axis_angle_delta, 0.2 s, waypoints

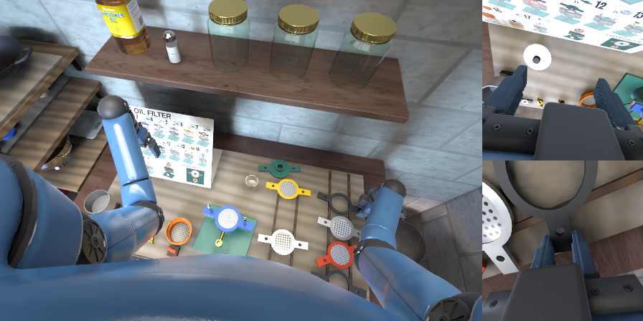R 473 -423 805, 0 0 -100, 97 -24 0, 27. L 457 445 1030, 0 0 -100, 0 -100 0, 94. Base. Camera 95 13 1734, 48 10 -87, 19 -98 0

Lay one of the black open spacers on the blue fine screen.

right position: -1.4 1.8 4.0; rotation: -0.80 -0.60 0.08 0.2; gripper: 0.0
left position: 0.0 0.0 0.0
base: 0.0 0.0 0.0
